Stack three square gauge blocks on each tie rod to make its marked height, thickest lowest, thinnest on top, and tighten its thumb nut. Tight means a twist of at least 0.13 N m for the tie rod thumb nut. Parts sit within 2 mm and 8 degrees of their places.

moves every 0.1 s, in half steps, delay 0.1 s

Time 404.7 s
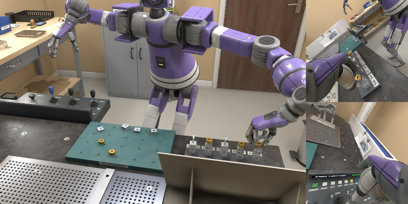C529 R400607556500600500427499432096t515488623i521606624m504606625r487607622e400582644 L592651440499600500588501453012t516467624i524439625m506440625r490458556e601590495

L496498501502566498500
L496498501502524498500
hold
hold
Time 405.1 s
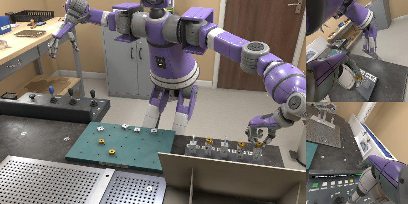C529 R400607556500600500427500432096t515488623i521606624m504606625r487607622e400582644 L592651440499600500571501430012t516467624i524440625m506440625r490457556e593592489

hold
L498500500500500500500
hold
hold
hold
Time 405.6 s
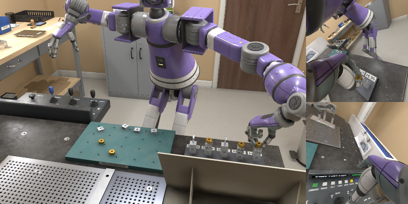C529 R400607556500600500427500432096t515488623i521606624m504606625r487607622e400582644 L592651440499600500571501430012t516467624i524440625m506440624r490457556e593592489

Lt501475490i497514494m499511495
L498498500502498498500t500488497i499507498m500505498
L498498500502496498500t500501500i500499500m500499500
L498498500500486498500
L498500500500452498500t500501500i500498500m500498500
L500500500500416500500t500501500i500498500m500498500
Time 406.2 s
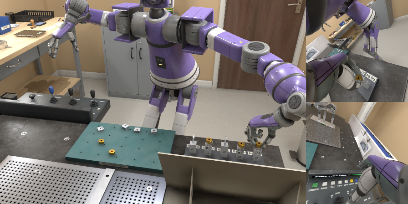C529 R400607556500600500427500432096t515488623i521606624m504606625r487607622e400582644 L591651440500600500578500437017t516470624i524438625m506439625r490457556e598591493

L502500502500398500500t500502499i500496500m500496500
L502498502500398500500t500504499i500495500m500495500r500502504
L502498502500394502500t500504500r500503506
L502500502498394502500t500502501i499498500m500497501r500502508
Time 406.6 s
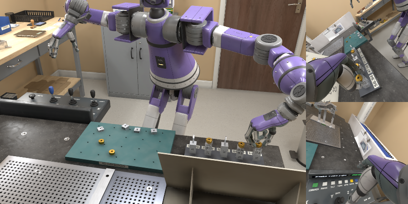C529 R400607556500600500427500432096t515488623i521606624m504606625r487607622e400582644 L591651440501600501600499507024t515473624i524434625m506435625r490458558e615586511

L502500502498400500500e547474584
L502500502500406500500r500500504
L500500502498418502500
L500500502498436500500e508462529
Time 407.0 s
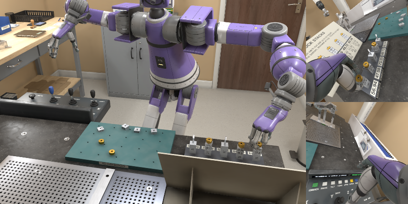C529 R400607556500600500427500432096t515488623i521606624m504606625r487607622e400582644 L592651440500600501569499573027t515475625i523432625m506432626r490460565e623580526

L502498500498442500500r500500501e498450511
L500500500498444500500
L498500500500446500500
L498498500500446500500
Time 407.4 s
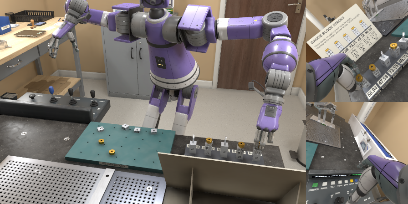C529 R400607556500600500427500432096t515488623i521606624m504606625r487607622e400582643 L592651440500600500532500595027t515474625i523432625m506432626r490460566e622571527

L500500500500444500500
L500500498498436500500
L502500498498420500500
L502498498498418500500
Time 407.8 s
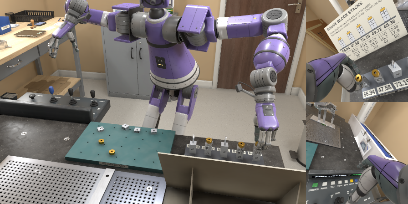C529 R400607556500600500427500432096t515488623i521606624m504606625r487607622e400582643 L592651441500600500486500599027t515474625i523432625m506432626r490460566e621572525

L500498498500450498500
L500500500500484498500
hold
hold
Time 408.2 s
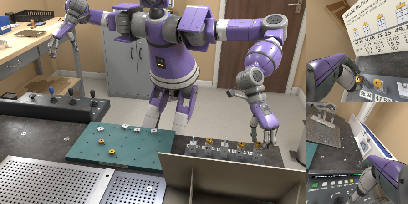C529 R400607556500600500427500432096t515488623i521606624m504606625r487607622e400582643 L592650440500600499457501590027t515474625i523432625m506432626r490460566e621575522

hold
Le502512502
hold
Le502518502
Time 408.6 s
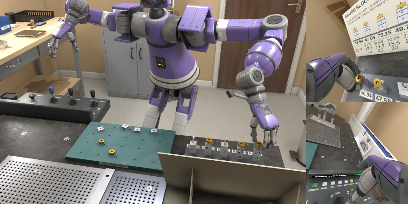C529 R400607556500600500427500432096t515488623i521606624m504606625r487607622e400582644 L592650440500600499457501590027t515474625i523432625m506432626r490460566e621576522

hold
hold
hold
hold
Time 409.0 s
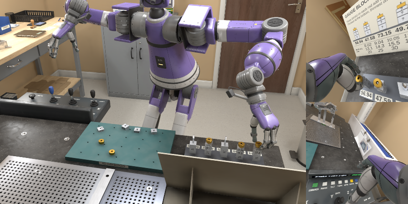C529 R400607556500600500427500432096t515488623i521606624m504606625r487607622e400582644 L592650440500600499457501590027t515474625i523432625m506432626r490460566e621578523

Lt500495500i500504500m500504500
L500500500500502502500t500494500i500505500m500506500
L500500500500504502500t500494500i500505500
L500500500500506500500t500499500i500506500m500506500
L500500500500506500500i500505500m500506500
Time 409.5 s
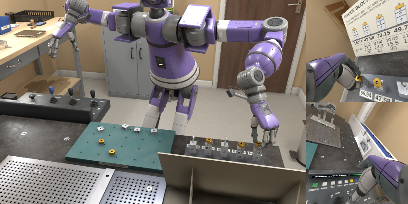C529 R400607556500600500427500432096t515488623i521606624m504606625r487607622e400582644 L592650440500600499460501591017t515471625i523438626m506439626r490460566e622578523

L500502500500512500500i500506500m500506500
L500502500502544500500t501490498i500503499m500503498
L498502502502574500500t502478493i499507497m499507496r500500497
L498502502500574500500t503468487i498512494m499512493
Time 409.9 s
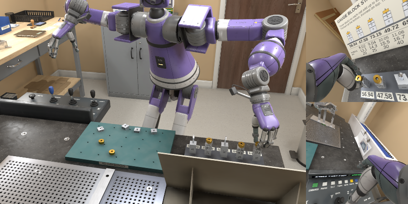C529 R400607556500600500427500432096t515488623i521606624m504606625r487607622e400582644 L592651440500600501489499599014t516469625i524440626m506441626r490460566e623575527

L500500500498564502500t502468486i497515493m499514492r500500497e494466501
L500500498500554502500i497516493m500515492r500500497
L500498498500552500500t502470487r500500497
L500498498498552500500i497516494m500514493r500500497
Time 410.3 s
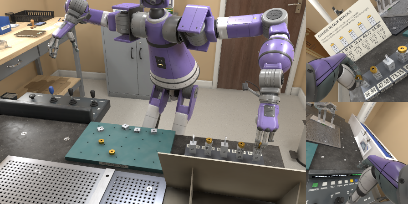C529 R400607556500600500427500432096t515488623i521606624m504606625r487607622e400582644 L592651440500600501533499594012t516467624i525441625m507441625r490460561e622571527

L500500498498556500500r500500497
L498498498500558500500
L498500498500568500500r500499497
L498500498500586500500
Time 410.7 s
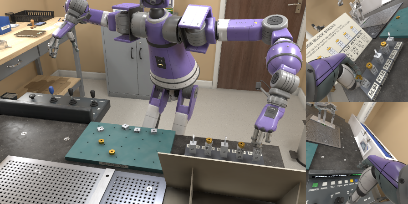C529 R400607556500600500427500432096t515488623i521606624m504606625r487607622e400582644 L592651440500600500571500570012t517468624i525441625m507441625r490460558e622578524

L498498498500596500500
L498498498500598500500t500469487r500499499
L498498500500596500500
L498498500502598500500
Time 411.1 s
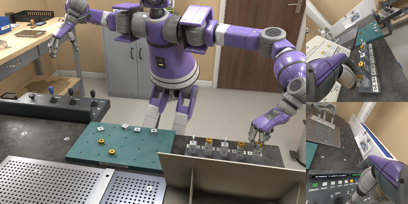C529 R400607556500600500427500432096t515488623i521606624m504606625r487607622e400582644 L592651440499600499600501506012t518467624i525440625m507442625r490458556e614587509

L496498501502570500500r500499499
L496498501502530500500
L498498502t496470487m499512494
hold
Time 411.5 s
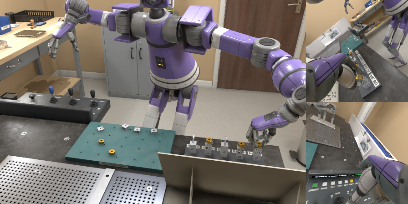C529 R400607556500600500427500432096t515488623i521606624m504606625r487607622e400582643 L591651440499600500597501475011t520467624i525440626m506443625r490457555e607591501

hold
L498498502500530498500t495470487i496517493
L498498502500558500500
L498498500502566500500t494470487
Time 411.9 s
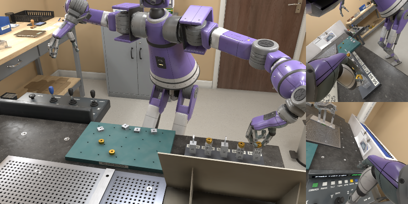C529 R400607556500600500427500432096t515488623i521606624m504606625r487607622e400582644 L591651440499600500590501456011t520467624i525439626m506443625r490457555e602593496

L497498503502562500500
L498498502500538500500
L498498502500514498500t492470486
hold
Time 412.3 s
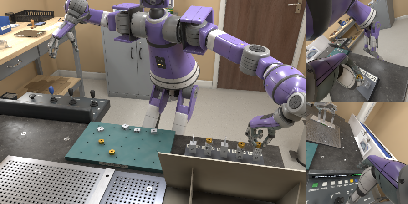C529 R400607556500600500427500432096t515488623i521606624m504606625r487607622e400582643 L591651440500600500574500432011t521467624i525439626m506443625r490457555e594594490

hold
L498498502502502500500t490470487m500510495
hold
hold
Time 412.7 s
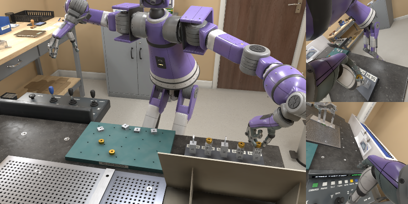C529 R400607556500600500427500432096t515488623i521606624m504606625r487607622e400582643 L591651440500600500574500432011t521468624i525439626m506443625r490457555e594594490

L500496502t496477492i497513495m500507496
Lt496492498i499505499m500503499
Lt500501500i500499500m500499500
L500496502500502500500t499501500
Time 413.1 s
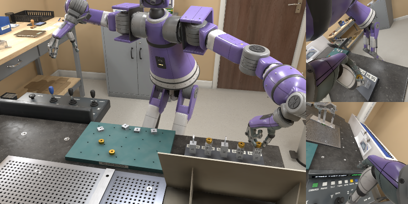C529 R400607556500600500427500432096t515488623i521606624m504606625r487607622e400582644 L591651440500600501573500432013t522469625i524438626m506443625r490457555e594594490

Lt499501500i500498500m500498500
Lt499502500i500498500m500497500
Lt498505499i500495499m500492499r500501502
Lt495507499i500494499m500489499r500501505
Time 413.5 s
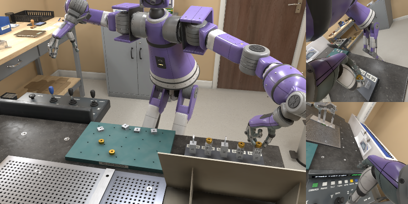C529 R400607556500600500427500432096t515488623i521606624m504606625r487607622e400582644 L591650440500600501573500431020t521472625i524436626m506439625r490457556e594594490

Lt495504500r500501506
Li499498500m500496500r500501505
Lt498499500m500500501r500501505
Lr500501504
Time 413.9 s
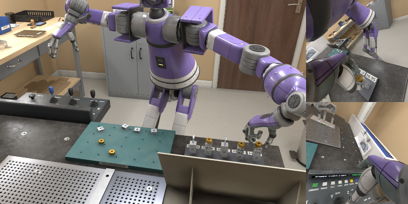C529 R400607556500600500427500432096t515488623i521606624m504606625r487607622e400582644 L591650440500600501573500431030t516476625i524431625m506431625r490459562e594594490

Re497512495 L498498500t499501500i500499501m500499501r500501503e509508502
L498490500i500498500r500500502
L497480503500498500500i500499500m500499500
L485468507500494500500
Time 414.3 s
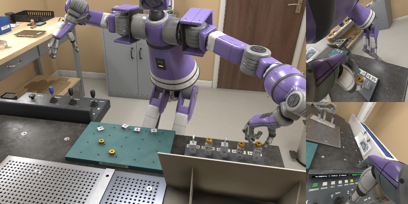C529 R400607556500600500427499432096t515488623i521606624m504606625r487607622e400584643 L591648440500600500573500432032t515477625i524430625m506430626r490460566e596594491

L470468513500488500500
L449472521500480500500
L431480531500472502500
L418492536500468502500
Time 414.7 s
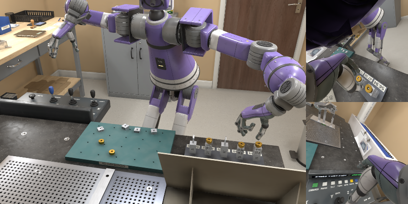C529 R400607556500600500427500432096t515488623i521606624m504606625r487607622e400584643 L580642445501600500582499443032t515477625i524430625m506430625r490460566e605591499

L412502539500466502500
L410510540500464502500
L408514540500462502500
L410516540500464502500
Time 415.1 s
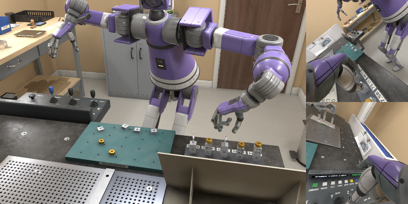C529 R400607556500600500427500432096t515488623i521606624m504606625r487607622e400584643 L561644453501600500594499466032t515477625i524430625m506430625r490460566e612589507

L410516540501464504500
L412516537499464504500
L408518540500464502500
L412516539500466500500
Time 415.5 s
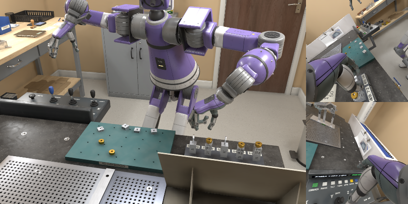C529 R400607556500600500427500432096t515488623i521606624m504606625r487607622e400584643 L542647462501600501600499493032t515477625i524430625m506430625r490460566e614587510

L410516538498464500500
L410516538498464502500
L412516539500466502500
L410516540500466502500e469522462
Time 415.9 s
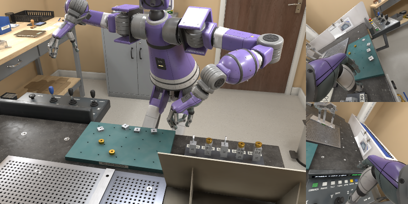C529 R400607556500600500427500432096t515488623i521606624m504606625r487607622e400584643 L522651471501600500598499519032t515477625i524430625m506430625r490460566e611591506

L410516538498464502500
L410514538498464500500
L412516539500466500500
L408514538500464502500
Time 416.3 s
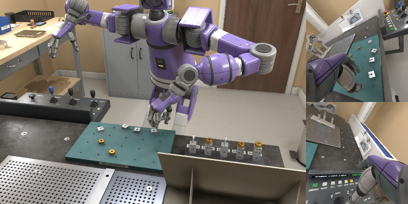C529 R400607556500600500427500432096t515488623i521606624m504606625r487607622e400583643 L503654480501600500590499544032t515477625i524430625m506430625r490460566e599599494

L410514538498464502500
L412512537498464500500e389554450
L416514537500466500500
L423514533500470500500
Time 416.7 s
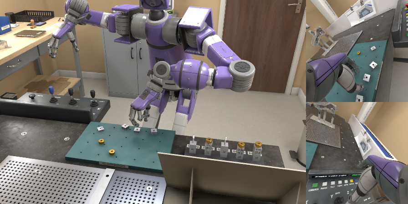C529 R400607556500600500427500432096t515488623i521606624m504606625r487607622e400583643 L483657488500600500575500566032t515477625i524430625m506430625r490460566e575611484

L435516528500474500500
L449516521498480500500
L465518516498486500500
L484516510500492500500
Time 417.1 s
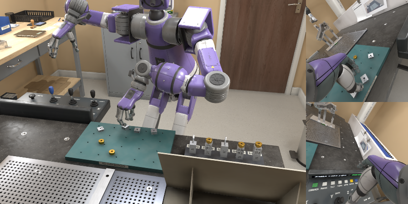C529 R400607556500600500427500432096t515488623i521606624m504606625r487607622e400583643 L472661493500600500563500577032t515477625i524430625m506430625r490460566e557619483

L493512504
L498506500
hold
L500500500
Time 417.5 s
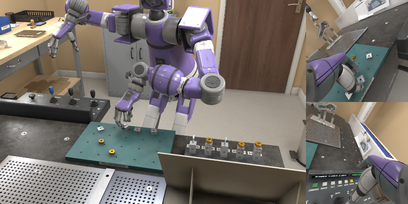C529 R400607556500600500427500432096t515488623i521606624m504606625r487607622e400583643 L471662494500600500562500578032t515477625i524430625m506430625r490460566e556620483

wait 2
L500510500500498500500e500498498
L502520500
L502522500
L500516500
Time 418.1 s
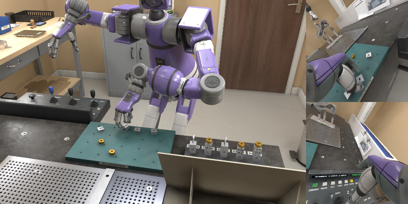C529 R400607556500600500427500432096t515488623i521606624m504606625r487607622e400583643 L471665493500600500562500579032t515477625i524430625m506430625r490460566e557621484

L500510500
hold
hold
hold
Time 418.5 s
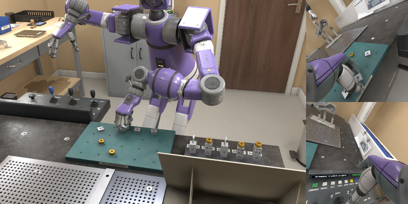C529 R400607556500600500427500432096t515488623i521606624m504606625r487607622e400583643 L471667493500600500562500579032t515477625i524430625m506430625r490460566e557622484

hold
Lt500494500i500504500m500505500
L500502500
Lt500494500i500504500m500505500
Lt500495500i500505500m500506500
Lt499500500m500501500
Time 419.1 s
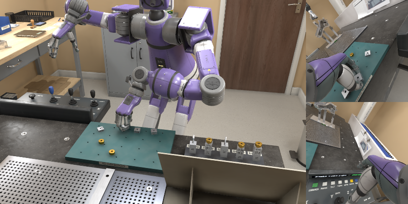C529 R400607556500600500427500432096t515488623i521606624m504606625r487607622e400583643 L471667493500600500562500579022t515471625i524434625m506435626r490460566e557622484

Lt500498499i500501500m500501499
Lt500492498i500501499m500503498r500500499
Lt501486496i499503499m500506498r500500497
Lt501484495i499506498m500507497
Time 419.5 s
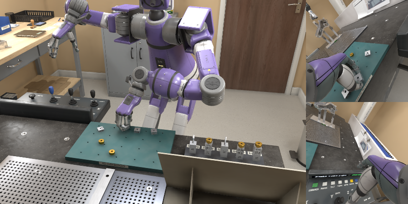C529 R400607556500600500427500432096t515488623i521606624m504606625r487607622e400583643 L471667493500600500562500579020t515470624i524435625m506435625r490459565e557622484

Lr500500497
Lt501486496i499507498m500508497r500500497
hold
L500498500r500500497
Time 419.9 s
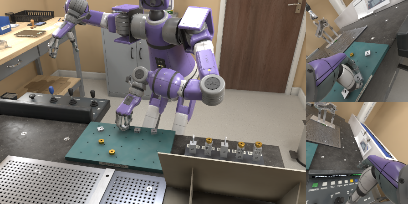C529 R400607556500600500427500432096t515488623i521606624m504606625r487607622e400583643 L471667493500600500562500579019t515470624i523435625m507435625r490459561e557622484

L503490497
L509480492498498500500r500499497
L524474478498494500500
L541470464500490500500
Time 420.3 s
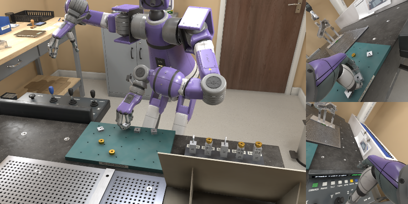C529 R400607556500600500427500432096t515488623i521606624m504606625r487607622e400583643 L473663491500600499560501580019t515470624i523435625m507435625r490459558e559620483

L561470450502486500500r500499498
L573470441500484500500e577460504
L581470438500482498500e581452507
L582472442500482498500
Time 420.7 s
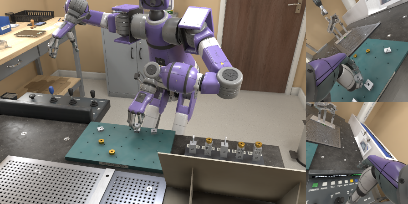C529 R400607556500600500427500432096t515488623i521606624m504606625r487607622e400583643 L489657479500600500550500586019t515470624i523435625m507435625r490458556e575612484

L584472443500482500500
L586470445500482500500
L587470447500482500500
L589470448500480500500
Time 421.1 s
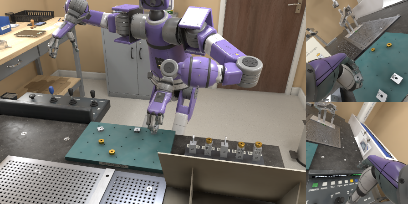C529 R400607556500600500427500432096t515488623i521606624m504606625r487607622e400583643 L507651467500600500538500592019t516470624i523435625m507435625r490458556e593603490

L592472452500480498500
L591472456500482498500
L586474461500484500500
L575478468500486500500
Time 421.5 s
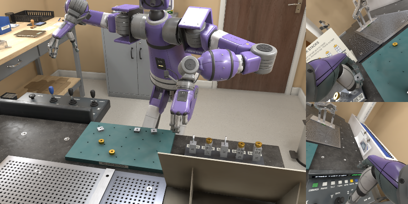C529 R400607556500600500427500432096t515488623i521606624m504606625r487607622e400583643 L527645457500600500525500597019t516470624i523435625m507435625r490458556e606594500

L560488473500488500500
L541498483500492500500
L527506490
L511508496500498500500
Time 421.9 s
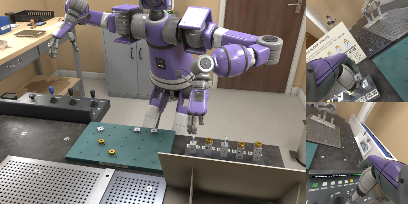C529 R400607556500600500427500432096t515488623i521606624m504606625r487607622e400583643 L537644453500600500519500598019t516470624i523435625m507435625r490458556e612590506

L504506499
L500502500
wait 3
L500502500
L500506498498502500500
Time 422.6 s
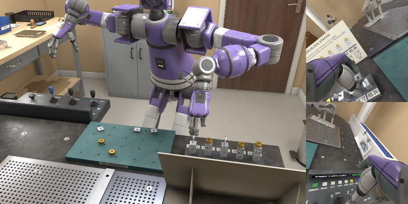C529 R400607556500600500427500432096t515488623i521606624m504606625r487607622e400583643 L537644452500600500518500598019t516470624i523435625m507435625r490458556e612590506

L500510498498504500500
L500512500
L500512500
L500510500
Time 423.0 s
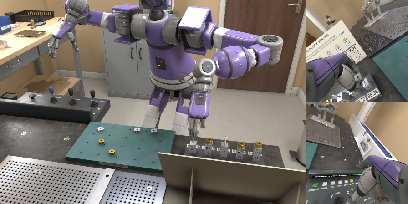C529 R400607556500600500427500432096t515488623i521606624m504606625r487607622e400583643 L537647452500600499520501598019t516470624i523435625m507435625r490458556e612590506

L500510500
L500512500
L500512500
L500512500
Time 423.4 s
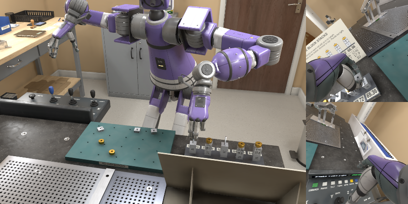C529 R400607556500600500427500432096t515488623i521606624m504606625r487607622e400583643 L537649452500600499520501598019t516470624i523435625m507435625r490458556e612591506

L500510500
L500510500
L500510500
L500510500
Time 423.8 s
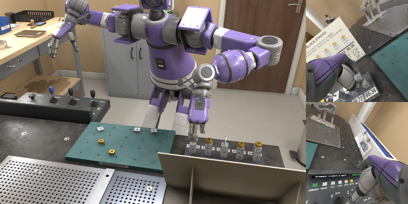C529 R400607556500600500427500432096t515488623i521606624m504606625r487607622e400583643 L537652452500600499520501598019t516470624i523435625m507435625r490458556e611591506

L500512500
L498512500
L498510500
L500510500
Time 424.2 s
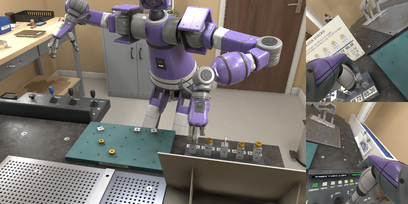C529 R400607556500600500427500432096t515488623i521606624m504606625r487607622e400583643 L537654452500600499520501598019t515470624i523435625m507436625r490458556e611592505

L500512500
L500510500
L500508502
hold
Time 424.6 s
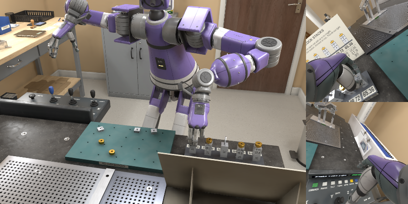C529 R400607556500600500427500432096t515488623i521606624m504606625r487607622e400583643 L537656452500600499520501598019t515470624i523435625m507436625r490458556e611592505

L500500500
hold
hold
hold
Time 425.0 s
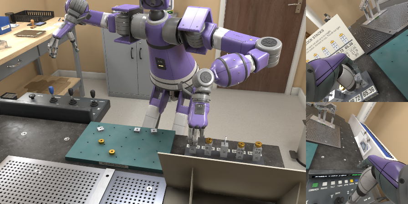C529 R400607556500600500427500432096t515488623i521606624m504606625r487607622e400583643 L537655452500600499520501598020t515470624i524435625m506435626r490457556e611592505

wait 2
Lt501491498i500504499m499505499r500499500
L500500500t500498500i500501500m500501500r500499500
Lt500501500i500499500m500499500r500501500
Lt500501500i500498500m500499500r500501500
Lt500502500i500498500m500498500
Lt500502500i500497500m500497500
Lt500504500i500497500m500496500
L500496500t500504500i500498500r500501503
L498488502i500499500r500501505
